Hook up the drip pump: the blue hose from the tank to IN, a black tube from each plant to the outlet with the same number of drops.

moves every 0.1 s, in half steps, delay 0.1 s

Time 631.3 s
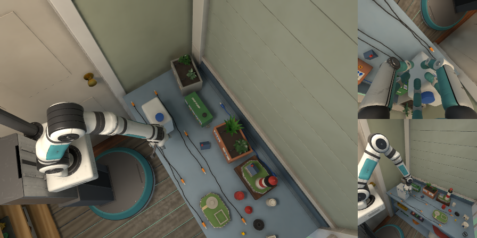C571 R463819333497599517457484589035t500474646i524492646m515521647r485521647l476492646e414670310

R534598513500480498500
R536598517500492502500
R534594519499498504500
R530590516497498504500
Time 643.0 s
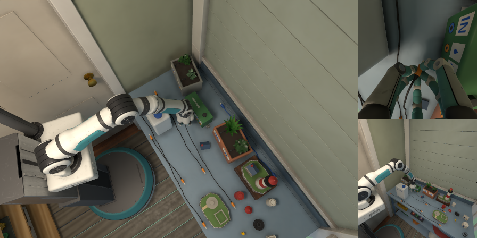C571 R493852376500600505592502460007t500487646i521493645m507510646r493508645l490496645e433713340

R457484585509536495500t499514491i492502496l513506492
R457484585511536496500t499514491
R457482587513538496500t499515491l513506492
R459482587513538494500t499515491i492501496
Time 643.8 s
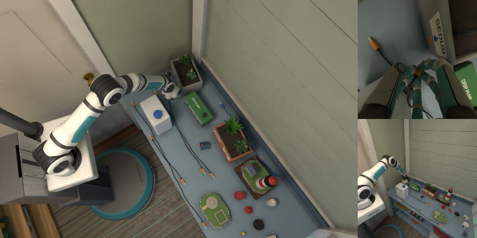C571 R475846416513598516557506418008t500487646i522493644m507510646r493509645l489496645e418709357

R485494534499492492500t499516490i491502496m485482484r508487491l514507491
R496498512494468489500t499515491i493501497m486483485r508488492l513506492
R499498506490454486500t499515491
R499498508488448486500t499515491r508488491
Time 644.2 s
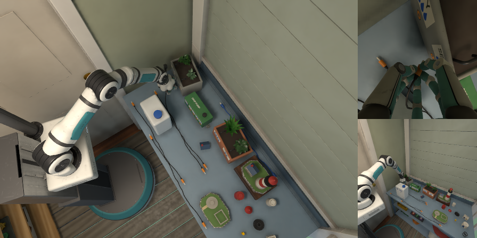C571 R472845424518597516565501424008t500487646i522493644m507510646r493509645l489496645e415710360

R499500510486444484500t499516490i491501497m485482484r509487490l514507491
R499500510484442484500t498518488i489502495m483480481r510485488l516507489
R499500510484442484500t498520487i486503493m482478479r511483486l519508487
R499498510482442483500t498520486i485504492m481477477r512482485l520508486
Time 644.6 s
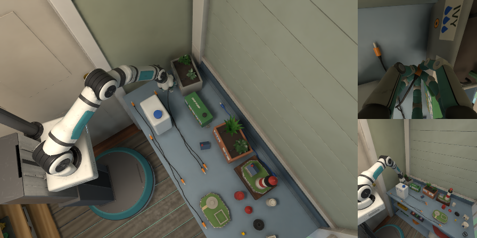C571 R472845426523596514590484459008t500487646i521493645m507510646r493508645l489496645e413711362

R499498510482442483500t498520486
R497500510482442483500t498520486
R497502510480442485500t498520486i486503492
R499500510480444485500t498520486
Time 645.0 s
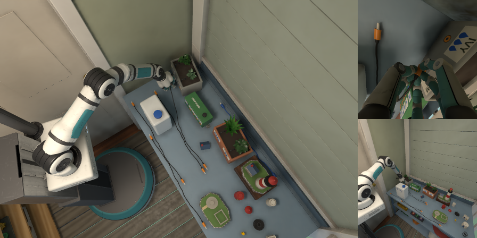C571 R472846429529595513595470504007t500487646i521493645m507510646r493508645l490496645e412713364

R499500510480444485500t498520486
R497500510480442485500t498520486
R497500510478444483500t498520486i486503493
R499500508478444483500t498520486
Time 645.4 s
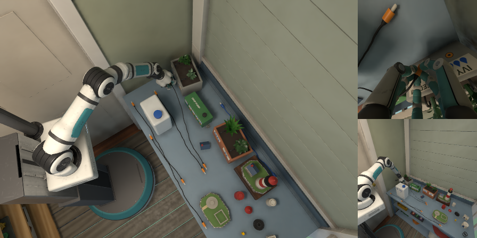C571 R472846432535593511580464549007t500487646i521493644m507510646r493508645l490496645e410715366

R497502508478444485500t498520486
R497502510476444484500t498520486i486502493
R497502510476444484500t498520486m482476477
R497502510476446484500t498520486
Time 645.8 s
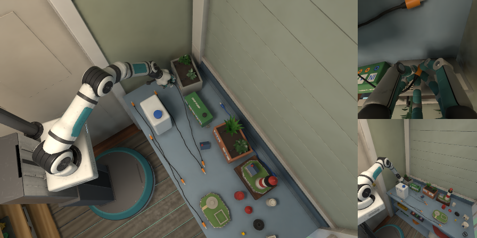C571 R472847434541591511546469583007t500487646i521493645m507510646r493508645l490496645e408717368

R497502508474446484500t498520486r512483486
R497504508472446484500t498520486
R495506507472446486500t498520486
R495506505472446486500t498520486
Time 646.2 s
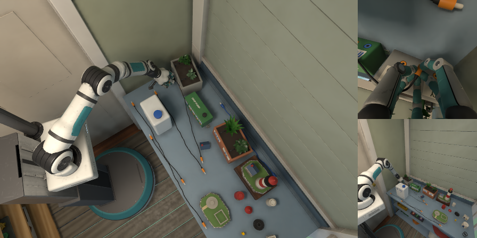C571 R472849437547588511505485599007t500487646i521493645m507510646r493508645l490496645e406719370

R496506501472446486500t498520486l519508487
R494508499472446486500t500518489i481507488m484478481r514482484l522508484
R492510497472448486500
R493510495470448485500
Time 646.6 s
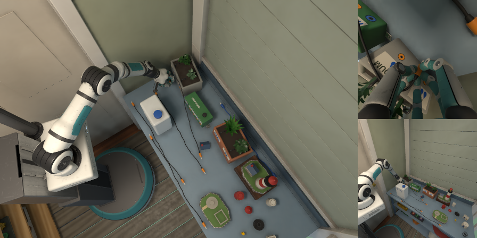C571 R472850437550586512468505595007t500487646i521493645m507510646r493508645l490496645e405721371

R493508491468448485500
R496506489468448485500
R496504489468448487500
R496504487468450487500
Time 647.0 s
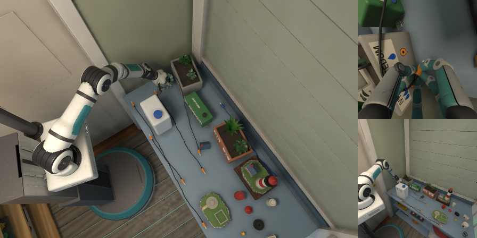C571 R470853436555583513433534566007t500487646i521493645m507510646r493508645l490496645e404722372

R496504485468450487500
R496502485466450487500
R496500485466450485500
R496502485466450485500
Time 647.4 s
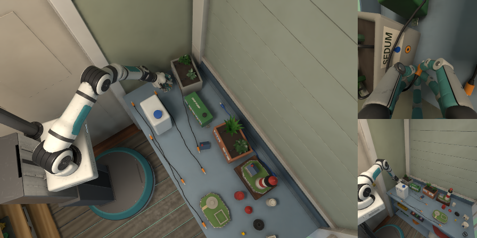C571 R470854434558581513419553526007t500487646i521493645m507510646r493508645l490496645e404722372

R496502485466450487500
R496500485466450487500
R496498485466450487500
R496500483464450487500
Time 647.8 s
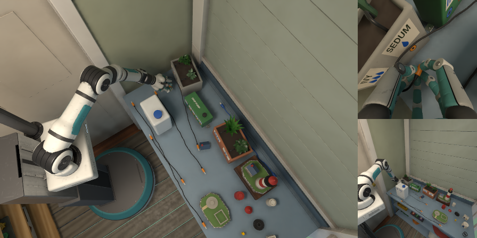C571 R469855431560578515425562479007t500487646i521493645m507510646r493508645l490496645e404721372

R498500484464450487500
R498500484466450487500
R498500486466450487500
R496502483466450487500
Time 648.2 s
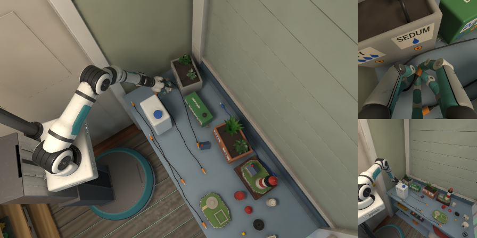C571 R469855428562577517447557437007t500487646i521493645m507510646r493508645l490496645e404720371

R498502484466452487500
R500502484466452487500
R500502486466452487500
R500502488469456487500
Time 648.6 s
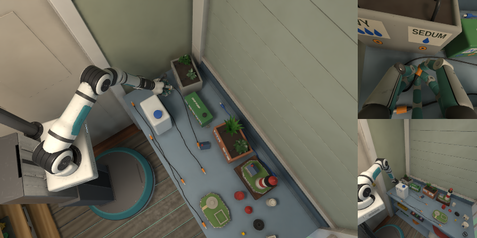C571 R469856425563575520482539410007t500487646i521493645m507510646r493508645l490497645e405719370

R501502490473464488500
R507504493481474489500
R513508496489484492500t500516490i483505490m486480484r512484487l519506487
R515508496t500513493i487504493m488484488r510488490l515505490
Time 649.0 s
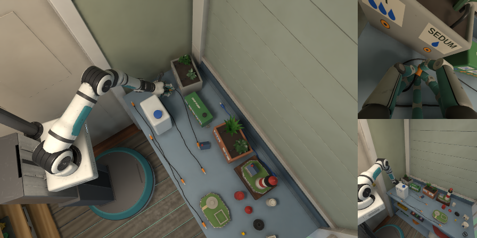C571 R470858424564574522507523403007t500487646i521493645m507510646r493508645l490497645e407721370

hold
R500498498
Rt500513492
hold
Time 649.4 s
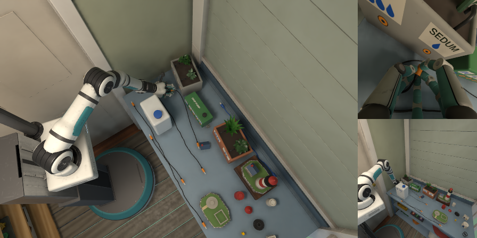C571 R472859424564574522509522403008t500487646i522493645m507510647r494508645l490496645e407722370

R506498501500498500500
R521496509500496500500
R527496512
R519498507
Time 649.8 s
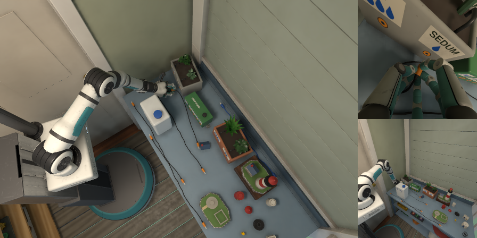C571 R475858426563574523510521403008t500487646i522493645m507510647r494508645l490496645e409723369

R510498501
hold
R500496498500500498500
hold
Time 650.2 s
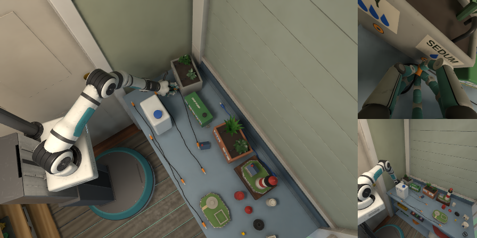C571 R477859427563574523511521403008t500487646i522493645m507510647r494508645l490497645e409724369

hold
R502496498
R504496499500498500500
R504496499
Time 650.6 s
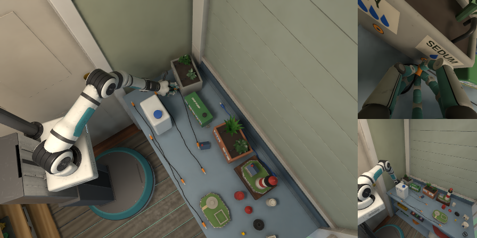C571 R478858427564573523511521403008t500487646i522493645m507510647r494508645l490497645e409724369

R502496498500500500500
R500498498
R500500498
R501502496
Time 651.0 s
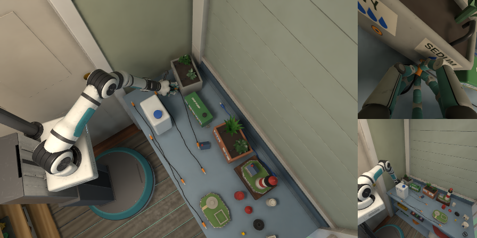C571 R478858427564574523511521403008t500487646i522493645m507510647r494508645l490497645e410724369

R501502496
Rt500515491i485505491m486481485r511485488l517505488
R502498498t500517489i483506489m484479482r512483486l520506486
Rt500519488i480507488m483478480r514482484l522506484
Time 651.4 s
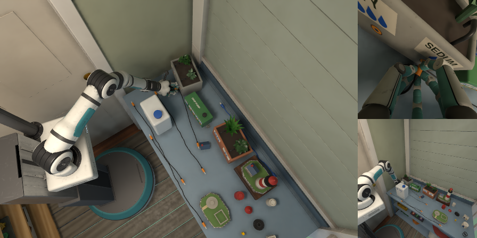C571 R479859427564573523511521403007t500487646i522493644m507510646r493508645l490497645e410725369

hold
R502498498
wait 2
R502498498501500494500
R502500498504500488500t500517489i482506489m485479482r513483485l521506485
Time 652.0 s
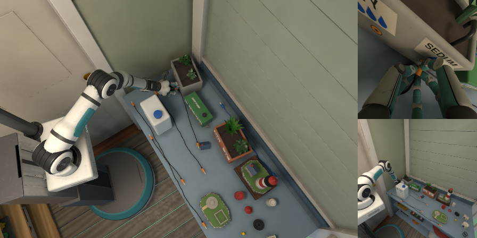C571 R479859427565572523512521403007t500487646i521493644m507510646r493508645l490497645e410725369

R500500498506500487500
R500500498506500485500r513484486l520506486
R500500498507500483500
R500498498509500481500
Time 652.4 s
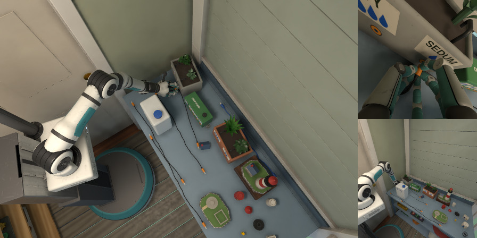C571 R479859427572564526514523404007t500487646i521493645m507510646r493508644l490497645e408729371

R500498498507500483500
R500496498506500485500
R500494498506500489500
hold
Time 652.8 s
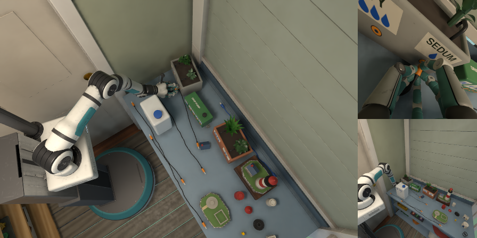C571 R479860427578555529517526405007t500487646i522493645m507510646r493508644l490497645e407733372

hold
R506490501494500515500t500519488i480507487m484478480r514482484l522506484
R512486502488500529500t500520487i478508486m483476478r515481483l523506483
R512488502492500525500i478507486r516481482l524506482
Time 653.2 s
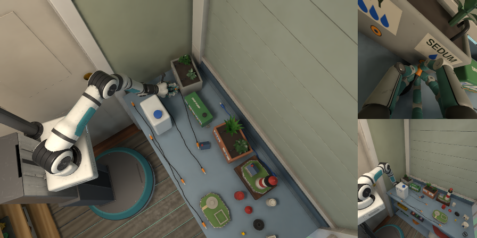C571 R479859427572565526514523404007t500487646i521493645m507510646r493508644l490497644e409729370

R512492504494500513500m483476478
R508494503482500499500
R507496505468500487500
R507498505458500484500
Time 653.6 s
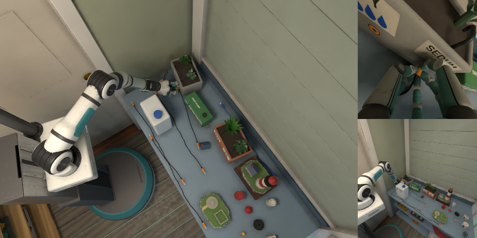C571 R480859427570569519514514402007t500487646i521494645m506510646r493508644l490497644e409728370

R507498505452500481500
R507498505448500480500
R509498505446502480500r516480481l524508481
R509500505450502483500
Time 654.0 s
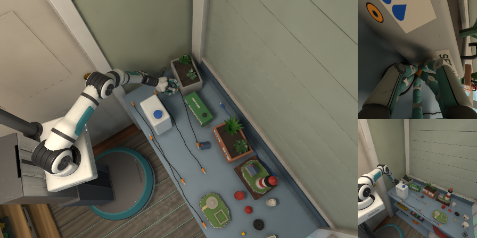C571 R480859427580559492512471405007t500487646i521494645m506510646r493508644l490497644e401742375

R508500503461500488500
R508500501484500496500
R508500499517500509500
R508500497542500518500
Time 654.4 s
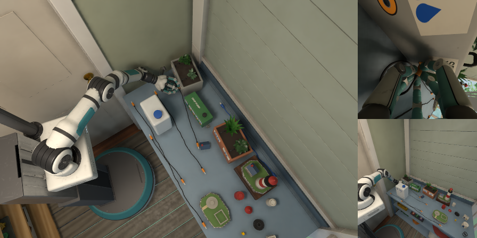C571 R481859428582555486511461408007t500487646i521494645m506510646r493508644l490497644e400748376

R508502497553500522500
R508502497553500522500
R508504497551500522500
R507504497544500520500
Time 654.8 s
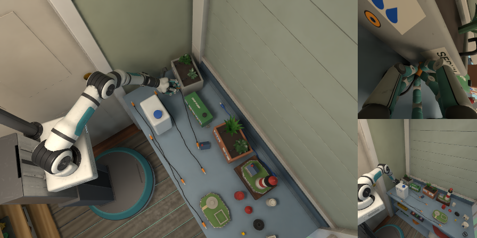C571 R482859428574566511514501401007t500487646i521494645m506510646r493508644l490497644e406733372

R504506499524500514500
R504506499501500504500
R502506500477500495500
R502506500457500488500
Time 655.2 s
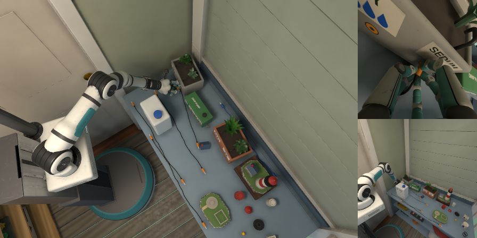C571 R482859428573567513514504401007t500487646i521494645m506510646r493508644l490497644e407733372

R502506500450500485500
R500508498446500484500
R500508498444500484500
R501508496450500485500
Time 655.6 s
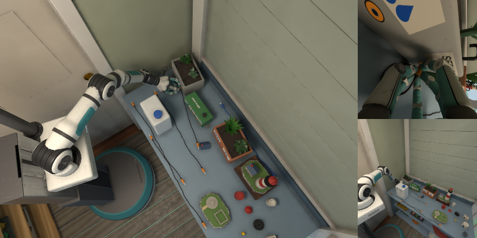C571 R483859428582556489511465407007t500487646i521494645m506510646r493507644l490497644e401747375

R499506496479500495500
R501504494511502508500
R501504492534500517500
R503504492545500521500
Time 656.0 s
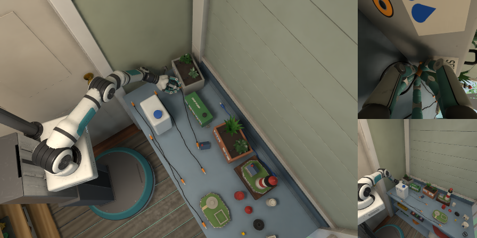C571 R483859429582555488511463408007t500487646i522494645m506510646r493507644l490497644e400750375

R501504492551500524500
R501504494551500524500
R501506494549500521500
R501506494545500521500
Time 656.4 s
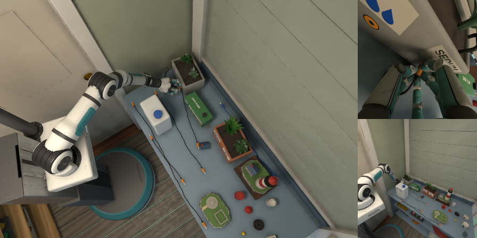C571 R484859429573567515514507401007t500487646i522494645m507510646r493507644l490497644e408733371

R499506494532500517500
R497506493515500510500
R495506495
R491504495502500500500
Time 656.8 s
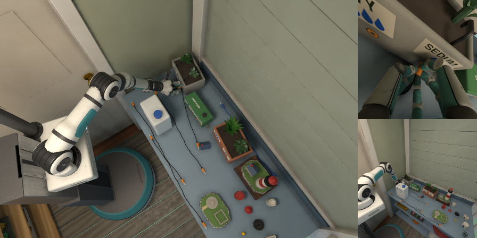C571 R484859429568568525513522403007t500487646i522493645m507510646r494507644l490497644e411729369

R489504492502500498500
hold
R491502493
hold
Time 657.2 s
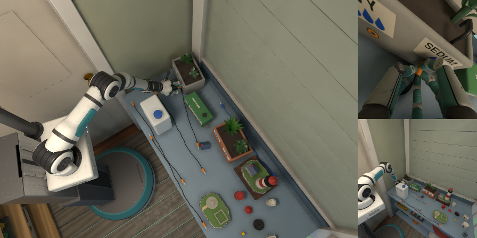C571 R483859429569567526514523404006t500487646i522493645m507509646r494507644l491497644e411729369

hold
R501496494494494511500
R508490497491490521500
R512492500493492517500
R512496502495496505500
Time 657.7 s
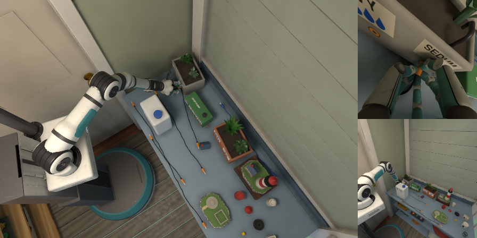C571 R483858429562574526516521404007t500487646i521494645m507510646r494507644l490497644e413726367

R512498504486498496500
R511498506473500492500
R511498508465500489500
R509498507456500485500
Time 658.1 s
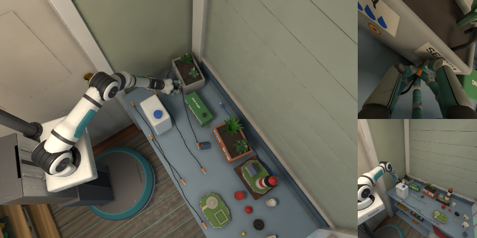C571 R484858429566574517517507402007t500487646i521494645m506510646r493507644l490497644e410730370

R507500505450500483500
R505500505461502488500
R506500503479502495500
R508500501507500507500
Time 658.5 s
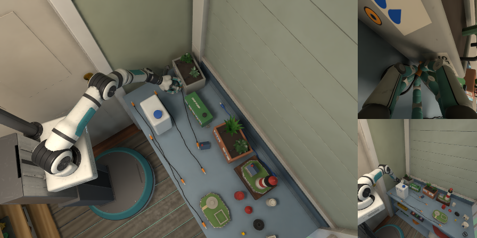C571 R485858429574567497516478404007t500487646i521495645m506510646r493507644l490497644e405740373

R510500497536498517500
R511500496545500521500
R508500497541500522500
R506502499532500519500
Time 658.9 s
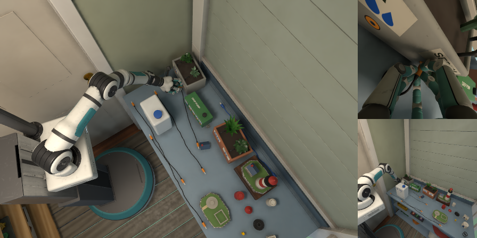C571 R485858430567572514517503402007t500487646i521495645m506510646r493507644l490497644e411730369

R504504499511500510500
R504506501488500498500
R502508502469500491500
R502508502457500488500
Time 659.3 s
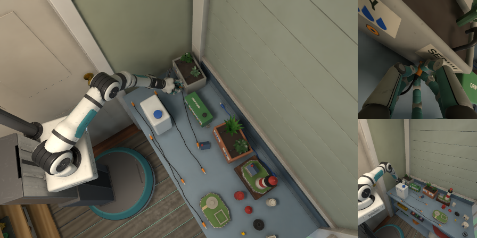C571 R486858430567573516517506402007t500487646i521495645m506510646r493507644l490497644e410732370

R500508500450500485500
R500508500450500485500
R500508498482500497500
R503506494520500513500
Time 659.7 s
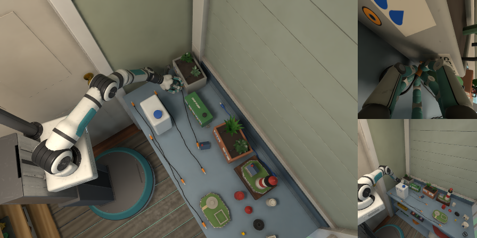C571 R486859430576565494516473405007t500488646i522496645m506510646r493507644l491497644e405742373

R505506491541500522500
R503506492547500525500
R503506492543500522500
R501508494534500519500
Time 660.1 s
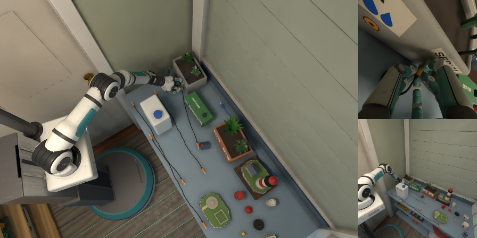C571 R487859431567573515518505402007t500488646i522495645m506510646r493507644l490497644e411731369

R499508496509500509500
R499508496482500497500
R496508497467500491500
R496508497457500488500
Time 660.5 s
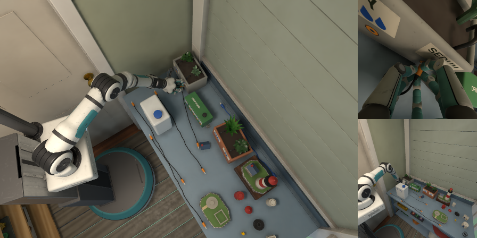C571 R487859431567573516517506402007t500488646i522495645m506510646r493507644l491497644e410733370

R496508497450500485500
R497508495461500488500
hold
R499506492513500510500
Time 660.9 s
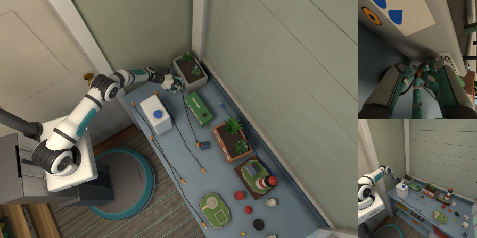C571 R488859431574567497517478404006t500488646i522495644m506510646r493507644l491496644e406742373

R499506492536500519500
R499506490530500516500
R497508492513500510500
R493506493
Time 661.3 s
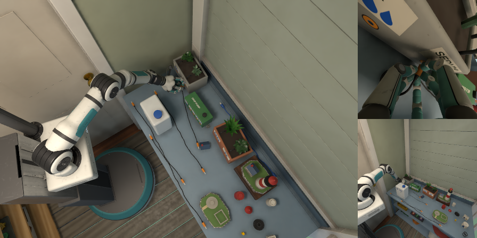C571 R488859431569572510518496402006t500488646i522494644m507510646r493507644l491496644e410735370

R491504491
R491504491
hold
Rt500516490i482504490m486480484r512485487l518506488
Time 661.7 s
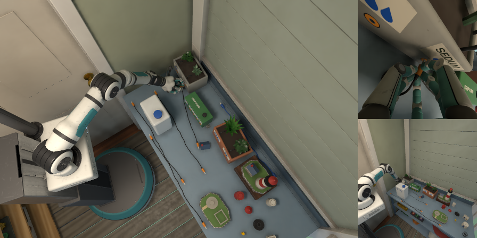C571 R487859430568573510518497402006t500488646i522495645m507510646r493507644l491497644e410734370

Rt500514492i484503492m487482486r511487490l516506490
hold
Rr511487489
hold
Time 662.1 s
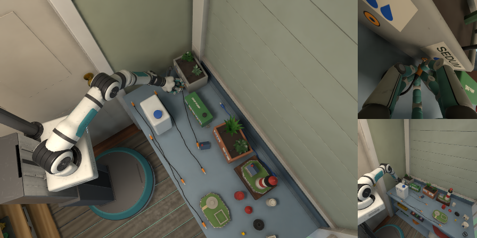C571 R487860430567573510518497402007t500487646i522494645m507510647r493507645l490496644e410734370

R496496497
hold
hold
R499498496
